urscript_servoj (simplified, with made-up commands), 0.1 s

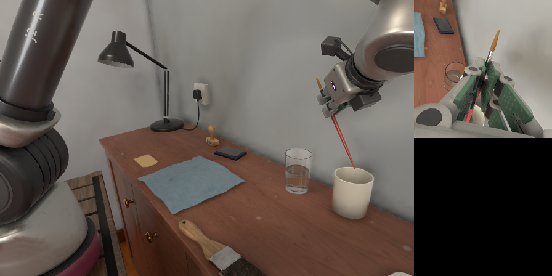R joints 23 28 93 62 70 -129, 847 -148 1056, 39 73 -56, 92 -33 21, 7. Camera 385 -529 1208, 38 85 -36, 90 -44 -8
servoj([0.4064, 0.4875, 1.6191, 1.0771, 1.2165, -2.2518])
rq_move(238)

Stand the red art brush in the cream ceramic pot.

servoj([0.4282, 0.5581, 1.5734, 1.1767, 1.2831, -2.3349])
rq_move(255)
